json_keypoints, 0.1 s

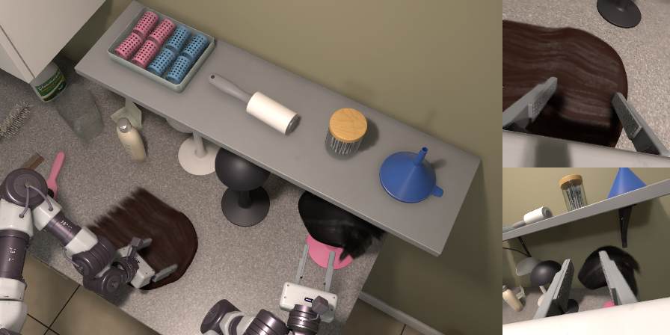R 580 -258 415, 97 25 3, 25 -97 0, 45. L 459 148 30, 65 -17 -74, -25 -97 0, 101. Camera 242 -297 1473, 37 22 -90, 50 -87 -1
{"right": {"points": [463.8, -288.9, 411.3, 571.6, -227.2, 414.7, 588.0, -289.7, 414.8]}, "left": {"points": [380.4, 168.5, 118.2, 444.0, 89.8, 29.9, 473.9, 206.7, 29.7]}}

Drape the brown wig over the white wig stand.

{"right": {"points": [464.1, -288.9, 411.0, 571.9, -227.2, 414.6, 588.3, -289.7, 414.5]}, "left": {"points": [382.6, 166.5, 112.9, 446.9, 93.1, 23.6, 474.3, 200.4, 24.0]}}
